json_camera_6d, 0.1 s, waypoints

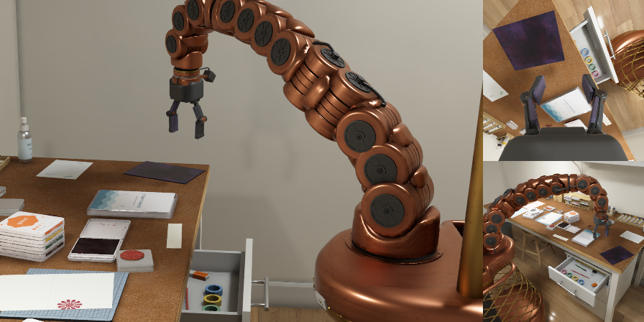R -136 -75 1960, -3 93 37, 85 22 -48, 66. Camera 1394, 4 -96 -29
{"arm": {"position": [-0.136, -0.075, 1.960], "rotation": [0.529, -0.302, 0.793, 0.848, 0.219, -0.482], "gripper": 0.066}}

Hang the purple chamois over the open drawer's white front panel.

{"arm": {"position": [-0.141, -0.038, 2.038], "rotation": [0.375, -0.354, 0.857, 0.927, 0.174, -0.333], "gripper": 0.066}}
